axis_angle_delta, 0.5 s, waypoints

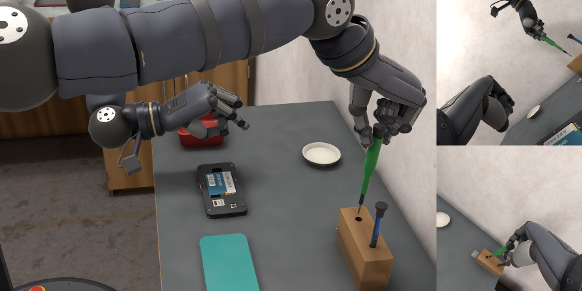R 667 -234 1086, 0 2 -100, 95 31 0, 1, tips 15 37 124, 16 62 125, 7 45 63, -10 42 56, -22 42 51. L 489 -37 976, 83 26 -49, -51 2 -86, 0, tips 21 -44 81, 17 -48 124, 6 -44 74, -10 -40 66, -23 -38 60. Base. Camera 509 -868 1489, -6 83 -56, 100 7 -1

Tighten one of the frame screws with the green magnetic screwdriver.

right position: -0.5 0.2 0.8; rotation: 0.06 0.03 1.00 4.0; gripper: 0.0; thumb: 0.2 1.8 -0.7; index: 0.3 -1.8 -0.6; middle: 0.0 0.0 0.0; ring: 0.0 0.0 0.0; little: 0.1 -0.1 0.1
left position: -0.3 -0.1 -0.1; thumb: 0.0 0.0 0.0; index: 0.0 0.0 0.1; middle: 0.0 0.0 0.1; ring: 0.0 0.0 0.0; little: 0.0 0.0 0.0
base: 0.0 0.0 0.0
